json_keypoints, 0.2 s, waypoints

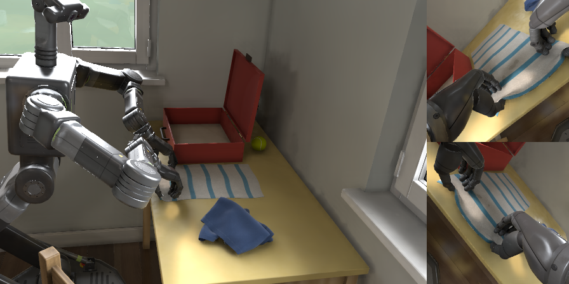R 387 -85 14, 1 0 -100, 94 35 1, 24, tips 15 28 124, 21 67 125, 4 68 125, -12 67 122, -28 69 109. L 394 83 14, 0 0 -100, -99 15 0, 24, tips 16 -31 122, 21 -68 125, 4 -71 125, -13 -69 122, -28 -72 109. Base. Camera 225 -1330 818, 22 88 -43, 97 -21 8
{"right": {"points": [386.7, -85.2, 134.3, 366.7, -92.5, 14.1, 408.0, -77.1, 14.4], "thumb": [15.0, 28.3, 123.6], "index": [20.9, 66.7, 124.8], "middle": [4.3, 67.9, 124.8], "ring": [-12.2, 66.9, 121.7], "little": [-28.0, 69.0, 109.4]}, "left": {"points": [393.6, 83.5, 134.3, 372.5, 86.7, 14.2, 415.7, 80.1, 14.4], "thumb": [15.7, -31.0, 122.5], "index": [21.1, -68.2, 124.5], "middle": [3.7, -71.2, 124.5], "ring": [-12.6, -69.5, 121.6], "little": [-27.8, -71.6, 109.3]}, "base": [0.0, 0.0, 0.000]}

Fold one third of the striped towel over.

{"right": {"points": [386.7, -85.9, 130.6, 359.1, -96.0, 10.7, 413.8, -75.6, 10.6], "thumb": [15.0, 19.7, 124.6], "index": [20.7, 73.8, 125.7], "middle": [4.3, 74.0, 125.9], "ring": [-12.2, 72.8, 121.7], "little": [-27.1, 74.8, 109.3]}, "left": {"points": [393.4, 83.8, 132.2, 378.1, 86.4, 12.3, 408.5, 81.8, 12.2], "thumb": [16.2, -37.8, 120.9], "index": [20.5, -62.3, 123.5], "middle": [3.7, -67.8, 123.5], "ring": [-12.6, -65.5, 121.6], "little": [-27.8, -67.6, 109.4]}}
